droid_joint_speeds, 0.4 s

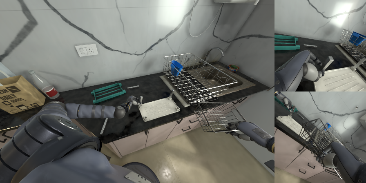R joints 23 72 -33 113 83 -36 -20, 512 -276 361, 25 14 -96, 67 69 28, 0, tips 14 51 122, 21 47 124, 4 52 126, -12 47 120, -27 52 109. L joints 14 61 -55 117 -25 -50 157, 517 250 271, 63 -54 -56, -67 -75 -3, 3, tips 15 -33 124, 16 -57 126, 6 -45 62, -10 -43 56, -22 -42 51. Torso joints 767. Base. Head 30 46. Camera 120 41 845, 60 35 -72, 51 -86 0

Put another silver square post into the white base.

[0.00, 0.00, 0.00, 0.00, 0.00, 0.00, 0.00, 1.00, 0.000, 0.000, 0.000, 0.000, 0.000, 0.000, 0.000, 0.000, 0.000, 0.000, 0.000, 0.000, 0.000, 0.000, 0.000, -0.06, -0.01, 0.11, -0.03, 0.13, 0.11, 0.02, 1.00, 0.000, 0.000, 0.000, 0.000, 0.000, 0.000, 0.000, 0.000, 0.003, 0.000, 0.000, 0.000, -0.001, 0.003, 0.003, 0.002, 0.000, 0.000, 0.000, 0.00, 0.00]
